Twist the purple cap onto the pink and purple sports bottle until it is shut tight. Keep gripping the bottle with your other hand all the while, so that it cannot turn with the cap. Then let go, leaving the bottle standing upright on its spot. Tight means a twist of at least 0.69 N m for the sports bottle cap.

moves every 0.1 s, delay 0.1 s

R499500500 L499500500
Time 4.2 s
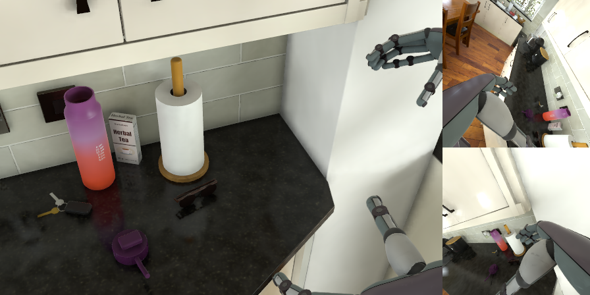C543 R575628433419548466459496591114t515476637i521609641m504609641r487610636l472611618e706654404 L528613334461541582576464554114t515524637i521391641m504391641r487390636l472389618e597650245

hold
Ri501500500r500488501l500497502
R499500501i502500500m501500500r501451491l498472508 L499500501
Ri502500500m502500500r502429464l501433494
Rm502500500r504441438l505425459
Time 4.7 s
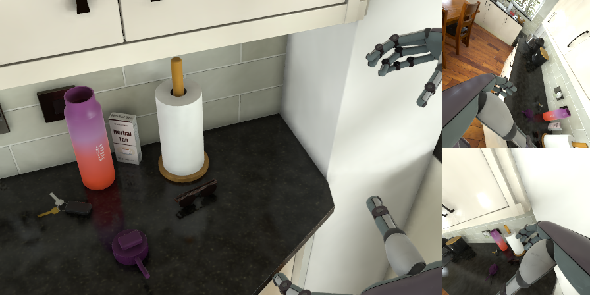C543 R575628433419548466459496591114t515476637i522609641m505609641r488575632l471592625e706654404 L528613334461541583576464554114t515524637i521391641m504391641r487390636l472389618e597650245

Ri501500500r502472451l507455439
Rl504488456
Rr501499492l502503481
Rt500501500i500499500m500499500r500501494l501502494 Lt500499500i500501500m500501500r500501500l500501500
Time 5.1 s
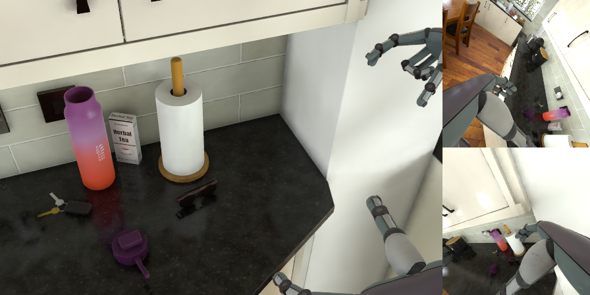C543 R575628433419548466459496591114t515475637i524609641m506609641r491531576l477530567e706654404 L528613334461541583576464554114t515524637i521391641m504391641r487390636l472389618e597650245

R492505501500499499500t500504502i500495500m500495500 L492502506500501499500t500497501i500502500
R481512503501497497500t500507502l500500499 L480505516499502496500t500489504i500507501m500504500
R467521504502496495500t500506502i500495500m500495500 L466509527499504494500t500501500i500501500m500501500r500501500l500502501
R456528505503494493500t500507502i500498500m500498500 L455512536498505492500t500503499i500499500e474473519
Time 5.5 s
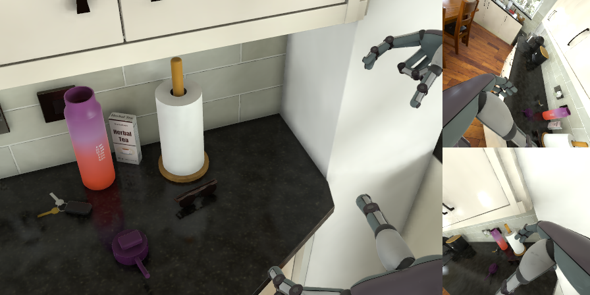C543 R573630433421550465457496590110t515480639i524604641m506605641r491532570l478532563e705653405 L525613336463542583576463553109t515518640i521395641m504393640r487391636l472390618e597649246

R450532504504493493500t500518504i500492501m500492500r500500497l500500497 L449513542498506492500e469470523
R447533502504492492500t500506502i500497500m500496500r500500499l500500499 L447513545498506492500l500501501e466468527
R446533500504492493500t500514503i499491501m500491500r500500497l500501497 L446512546498506492500i500499500e465468532
R446533498504492493500t500488497i500503499m500503500r500500502l500500502 L447511546498507492500l500499500e465469535
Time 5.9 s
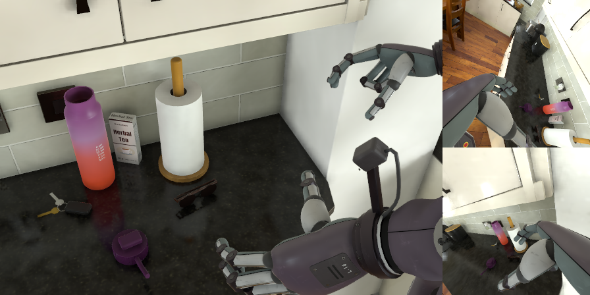C543 R557640434428558461450496586091t515493643i524599641m506599641r491532569l478532561e696644409 L510618350473547584576457549114t515523638i521393641m504393640r487391636l472392620e588639253

R446533497505492493500 L447511546499507493500l500498499e464471538
R446532495505492493500 L448510547499508494500
R446531494505492493500 L448510547499508495500
R446531493505492493500 L448510547499508496500
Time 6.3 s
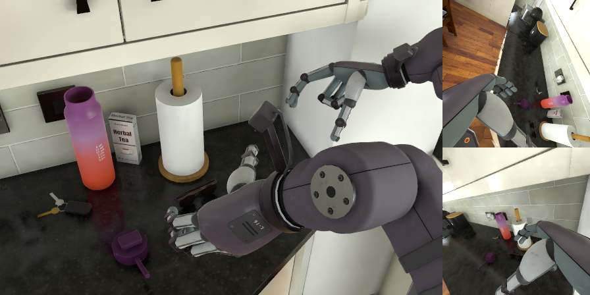C543 R540651434438566458442497581103t515483640i524601640m506601641r491532570l478532563e682633415 L494621366484551585576452543114t515523638i521392641m504392640r487391636l472390619e576630265

R446531491504492494500 L449511547499509498500
R446531490504492494500 L449513547500509500500
R446531489504492494500 L450515547500509502500
R447531489505492494500 L450518546501510504500
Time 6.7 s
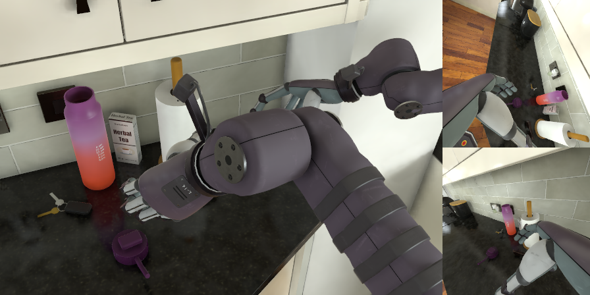C543 R523662431447572455434498575104t515482640i524601640m506601641r491532570l478532563e664625418 L478625382494552585579450536114t515523638i521392641m504392640r487391636l472390619e565623281

R447532489505492495500 L451521544501510506500
R448531488505492495500 L452525542502510508500
R448532488505492496500 L453529539502509509500
R448532488504492496500 L454533537503508511500
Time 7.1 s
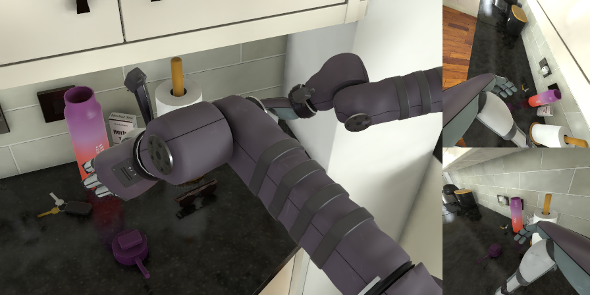C543 R505672428456578455427499568104t515482640i524601640m506601641r491532570l478532563e643620420 L462633397501551586586455526114t515523638i521392641m504392640r487391636l472390619e556620297

R449533489504492496500 L455536534503508512500
R449533489504492496500 L456539532504508512500
R449533490504492497500 L456541531504507513500
R450534490504492497500 L457544529504506513500
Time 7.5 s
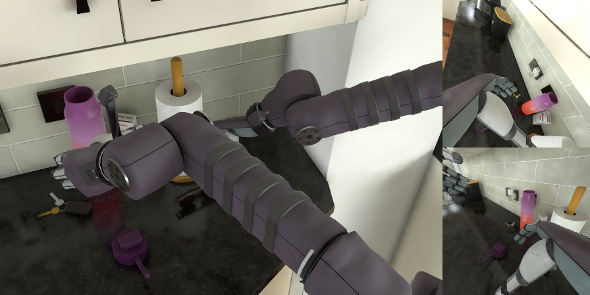C543 R489683425465582455421500561104t515482640i524601640m506601641r491532570l478532563e622620420 L448644409504549587593465515114t515523638i521392641m504392640r487391636l472390619e547622309

R450535492504493498500 L457545528504506513500
R451536493504493498500 L458547526504506513500
R451537494504493498500 L458548525504506513500
R451537495504493498500 L458548524504505513500
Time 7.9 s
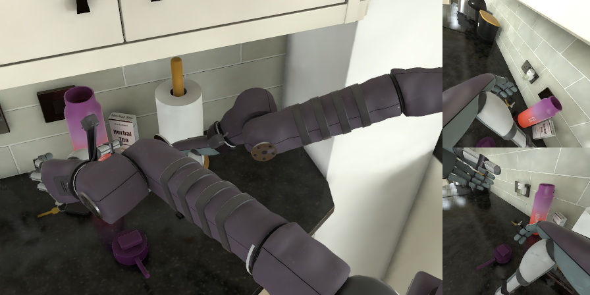C543 R472695422472585456416500554104t515482640i524601640m506602641r491532570l478532563e603626421 L434659419504546589597479507114t515523638i521392641m504392640r487391636l472390619e537627318

R451538496504493498500 L459549523504505512500
R452538497503494499500 L459549522504504512500
R457536498503494499500 L462546520504504511500
R463531500502495499500 L468540516504503510500
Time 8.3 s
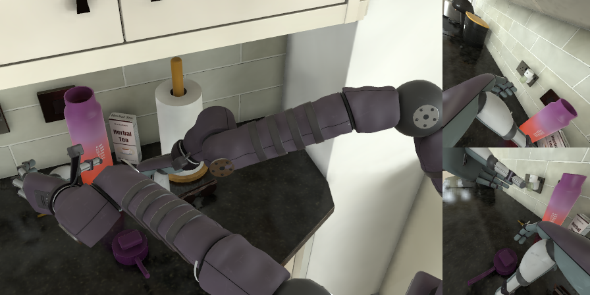C543 R456708421478588457412500547104t515482640i524601640m506602641r491532570l478532563e584637423 L420675427503542590600492500114t515523638i521392641m504392640r487391636l472390619e522637324

R474522500502496500500 L478528511503502507500
L488515505
hold
hold
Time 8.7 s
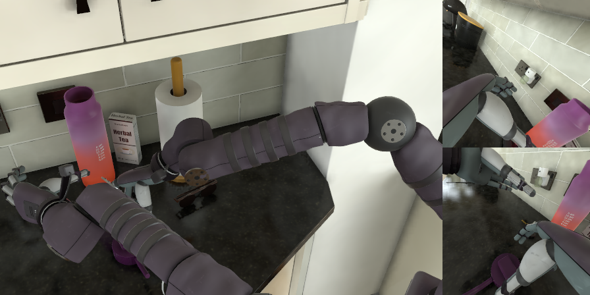C543 R448715422480589458410500543104t515482640i524601640m506602641r491532570l478532563e574646424 L412684430502540592600499498114t515523638i521392641m504392640r487391636l472390619e512648326

hold
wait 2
L502498501
R502498500 L503498501
R502497500 L503497502
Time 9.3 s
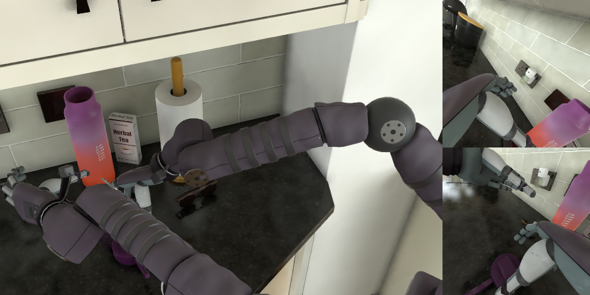C543 R448715422480589458410500543104t515482640i524601640m506602641r491532570l478532563e574647424 L412685431502540592600500498114t515523638i521392641m504392640r487391636l472390619e512649326

L503498501
hold
hold
R503508498t500504500i500494500m500495500
R504518496
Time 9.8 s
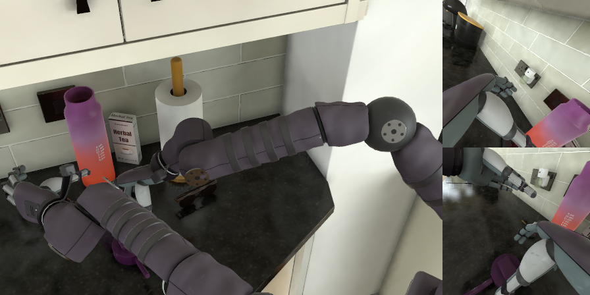C543 R448715422480589458410500543104t515482640i524601640m506602641r491532570l478532563e574646424 L412684431502540592600500498114t515523638i521392641m504392640r487391636l472390619e512649326

R504526494i500495500m500495500
R502528494t500503499m500497500
R501525495t500509502i500494501m500495500r500500499l500500499
R500520497t500502500i500499500m500499500r501500500l500500499
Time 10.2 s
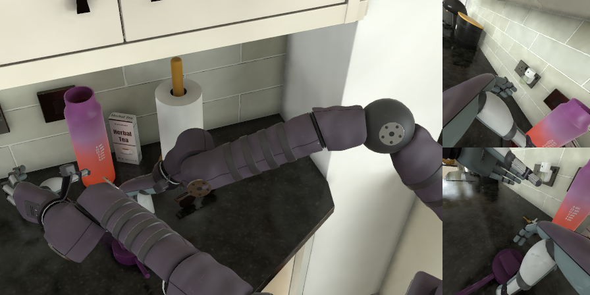C543 R448722420480589458410500543093t515487640i524595640m506596641r491532570l478532563e573647423 L412684431502540592600500498114t515523638i521392641m504392640r487391636l472390619e512649326

R501513499l499500500
Rl500500501
hold
Rr499500500
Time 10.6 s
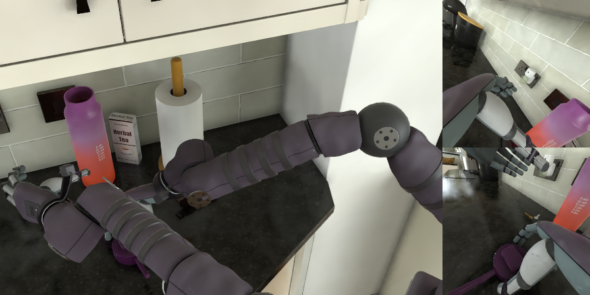C543 R448727419480589458410500543090t515490640i524594640m506594641r492532570l477532563e571648422 L412684431502540592600500498114t515523638i521392641m504392640r487391636l472390619e512649326

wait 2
Rt500504500i500494500m500495500 Lt500495502i500504500m500505500r500505500l500504502
hold
Rt500504500i500494500m500495500 Li500504500m500505500r500505500
Rt500504500i500495500m500495500 Lt500497501i500504500m500503500r500503500l500503500
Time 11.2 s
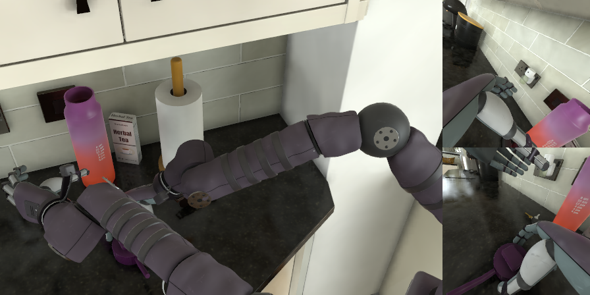C543 R448727419480589458410500543083t515492640i524590640m506591641r491532570l478532563e571648422 L412684431502540592600500498109t515520639i521395641m504396640r488395636l472393620e512649326

Ri500495500m500495500 Lt500495501i500502500m500501500
Rt500504500i500495500m500495500 Lt500482504i500508501m500504500
Rt500504500i500495500m500495500 Lt500496501i500503500m500502500
Rt500504500i500500501m500495500 Lt500487502i500509500m500505500
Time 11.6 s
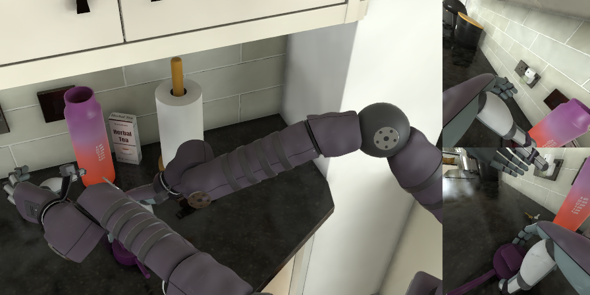C543 R448727419480589458410500543073t515496640i524584640m506585641r491532570l478532563e571648422 L412684431502540592600500498097t515512641i521400641m504399640r488398636l472396621e512649326

Rt499500500m501500500 Lt500510497i500497499m500499500
Rt500516500i499492499m500493498r500500498l500500498 Lm500498500
Rt501533498i499483497m500485496r500500496l500500497
Rt503546494i498477495m499478494l500500497
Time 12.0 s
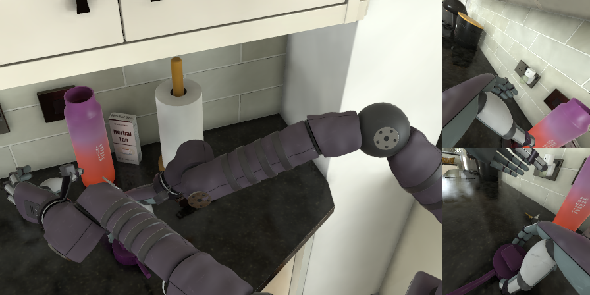C543 R448727419480589458410500543071t515498640i524583641m506583641r491532570l478532563e571648422 L412684431502540592600500498097t515513641i521401641m504401640r488398636l472396620e512649326

R502493500t503544494r500500496l500500497
R503483500t503545493i498475495m500477494r500501496l500501497
R509469501500499500500l500501497
R516455502r500501497l500501497
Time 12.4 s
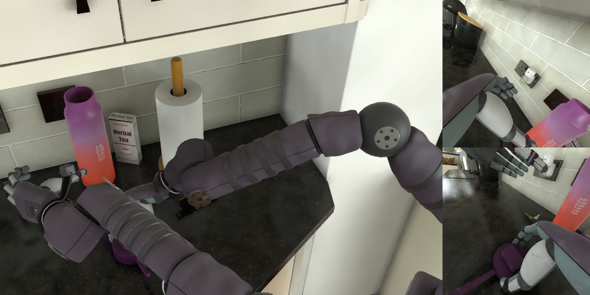C543 R448726419480589458410500543067t515500640i524582641m506582640r491533564l478532558e572648422 L412684431502540592600500498102t515517639i521400640m504400640r488398636l472396620e512649326

R526447503500498500500r500501497l500501497
R533444504500498500500
R540446504r500501497l500501497 L502500501
R544449505500498500500 L503501503
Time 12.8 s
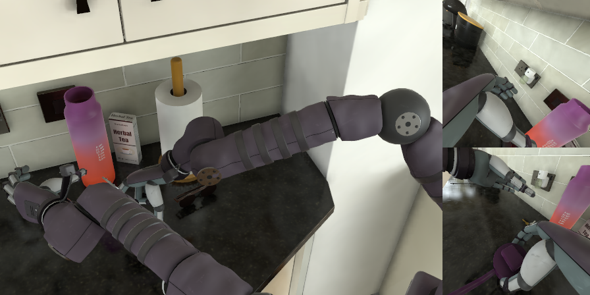C543 R455711420480589458409500542067t515500640i524582641m506582640r491534561l478534555e580640424 L412684431502540592600500498102t515517639i521400640m504400640r488398636l472396620e512649326

R547453505 L506509511
R548457505500498499500t504545492r500502499l499501499 L511521524
R549461505500498499500 L515531537
R550465506500498499500 L517535546
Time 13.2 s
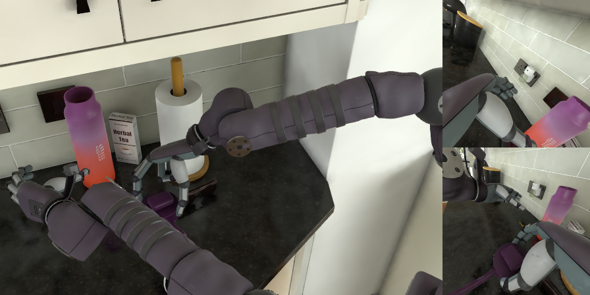C543 R469695421481589458409499541067t515500640i524582641m506582640r491535558l478534552e595631425 L414687434502540592600500498102t515517639i521400640m504400640r488398636l472396620e512649328

R553467506 L516532550
R556468506500498500500 L514526552
R559469506 L511519553
R561471506500498500500 L507512555
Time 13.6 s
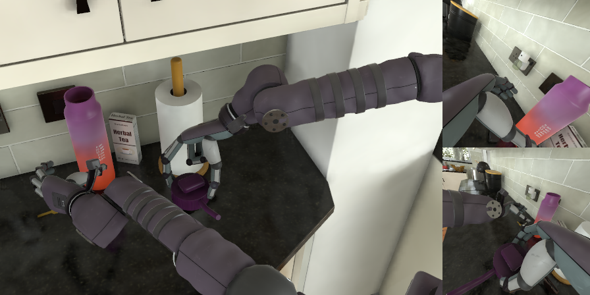C543 R486684423482589457408500539067t515500640i524582641m506582640r491537558l477535552e612624425 L419698449503540592600499498102t515517639i521400640m504400640r488398636l472396620e513653341

R562474506500498499500 L505507554
R563477506 L504503552
R557482505500498499500 L503500542
R544487504 L503499528
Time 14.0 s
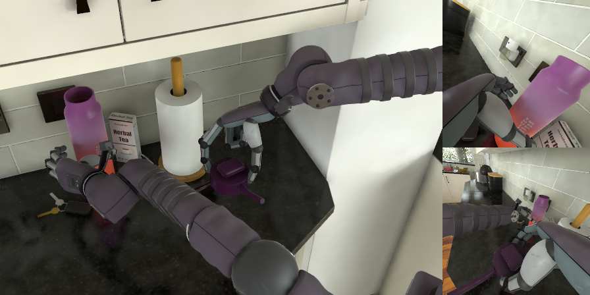C543 R505676425482589457407499538067t515500640i524582641m506582640r491537558l477535552e631621423 L420702467503540592600499497102t515517639i521400640m504400640r488398636l472396620e516663358

R528493502 L502498515
R514496501
L500499501
hold
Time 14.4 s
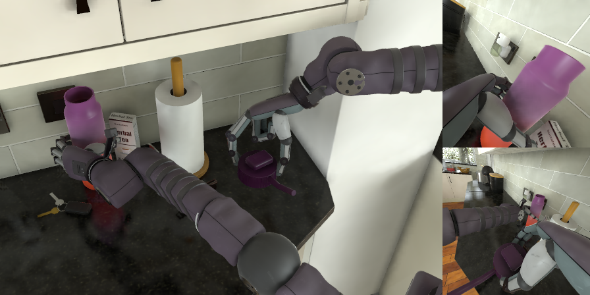C543 R517673426483589457407500536067t515500640i524582641m506582640r491537558l477535552e641620420 L421701474502540592600500498102t515517639i521400640m504400640r488398636l472396620e518669365

R501499499
hold
hold
L501499499
hold
R500500498
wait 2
R501499498
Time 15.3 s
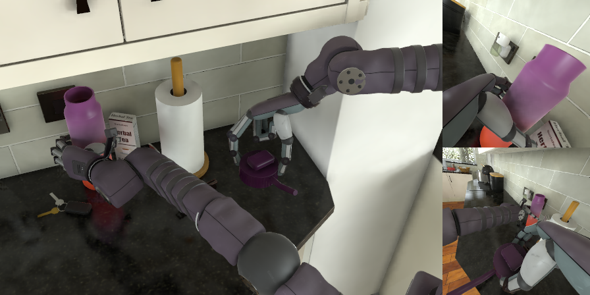C543 R517673426483589457407500536067t515500640i524582641m506582640r491537558l477535552e641620420 L421702474502540592600500498102t515517639i521400640m504400640r488398636l472396620e518669365

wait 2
Lt500494500i500505500m500505500r500505500l500506500
hold
Lt500494500i500505500m500505500r500505500l500505500
Lt500495500i500506500m500505500r500505500l500505500
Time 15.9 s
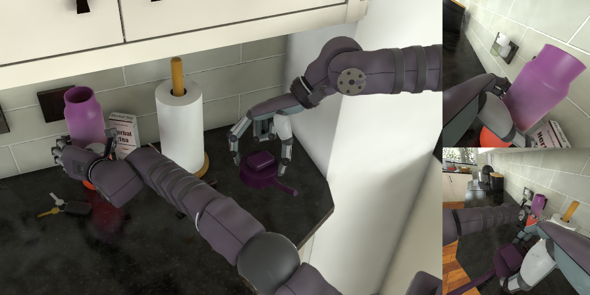C543 R517673425483589457407500536067t515500640i524582641m506582640r491537558l477535552e641620420 L421702474502540592600500498092t515511640i521404640m504404640r488403636l472402621e518669365

Lt500495500m500505500r500505500l500505500
Rt504544492l500501500 Lt500495500i500505500m500505500r500505500l500505500
Lt500495500i500505500m500505500r500505500l500505500
Lt500495500i500505500m500505500r500505500l500505500
